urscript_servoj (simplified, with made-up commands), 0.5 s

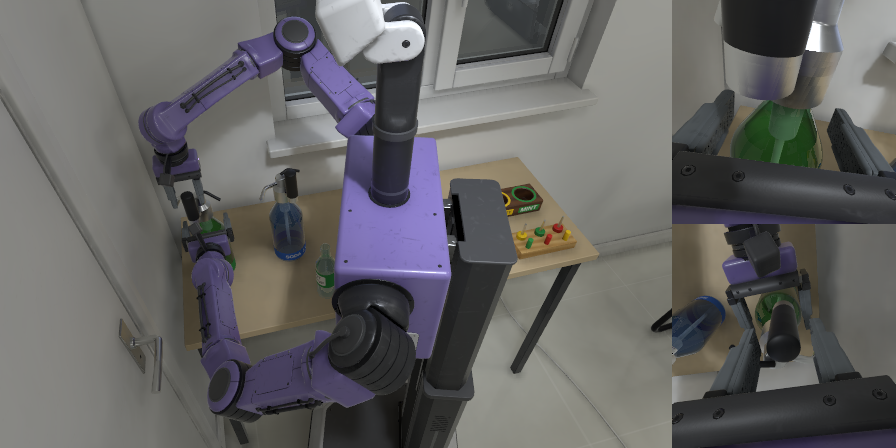R joints 129 41 51 101 -37 -90 142, 510 -204 321, 0 0 -100, 94 34 0, 50. L joints 49 4 98 72 -2 -1 52, 508 -254 185, 36 -92 -14, -93 -36 0, 94. Torso joints 833. Base. Camera 83 585 1075, 7 -69 -72, -100 -8 -2
right: servoj([2.2489, 0.7215, 0.8927, 1.7578, -0.6482, -1.5689, 2.4869])
right: rq_move(118)
left: servoj([0.8569, 0.0635, 1.7067, 1.2572, -0.0417, -0.0090, 0.9124])
left: rq_move(0)
set_torso([0.833])
set_base([0.000, 0.000, 0.0000])

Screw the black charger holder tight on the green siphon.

right: servoj([2.3754, 0.7151, 0.9017, 1.7516, -0.4993, -1.6935, 2.5224])
left: servoj([0.8538, 0.4772, 1.6999, 1.8178, -0.0473, 0.1704, 0.8803])
set_base([0.000, 0.000, -0.0001])
